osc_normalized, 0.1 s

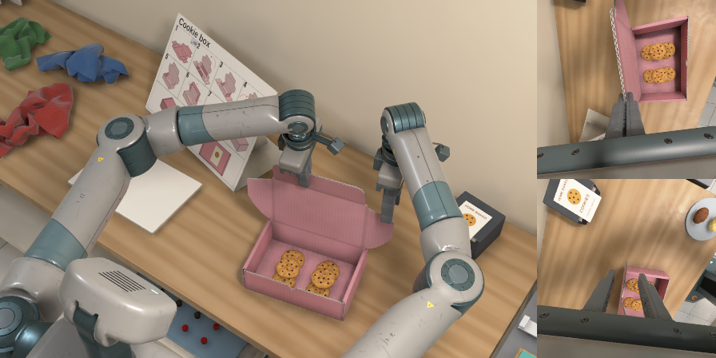R 754 -180 244, 0 0 -100, -100 -9 0, 45. L 731 14 264, 21 2 -98, -97 -8 -21, 2. Base. Camera -335 -474 1581, 58 32 -75, 46 -89 -2

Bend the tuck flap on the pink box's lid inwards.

[0.000, 0.000, 0.000, 0.000, 0.000, 0.000, 0.30, -0.025, -0.002, -0.012, 0.016, -0.171, 0.001, 1.00, 0.000, 0.000, 0.000]
